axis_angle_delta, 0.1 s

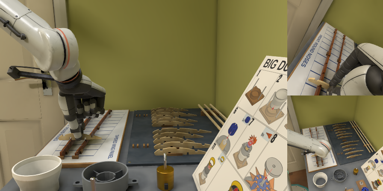R 455 109 44, 1 11 -99, 27 96 11, 0, tips 21 56 177, 23 77 178, 9 64 89, -14 60 80, -31 59 73. Base. Camera 535 -631 288, 15 97 -19, 99 -16 -3

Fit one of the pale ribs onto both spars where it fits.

position: 0.0 0.0 -0.6; rotation: -0.71 -0.23 0.67 0.3; gripper: 0.0; thumb: 0.1 0.8 -0.2; index: 0.1 -0.6 -0.2; middle: 0.0 0.0 0.0; ring: -0.1 0.0 0.0; little: 0.1 0.0 0.0
base: 0.0 0.0 0.0
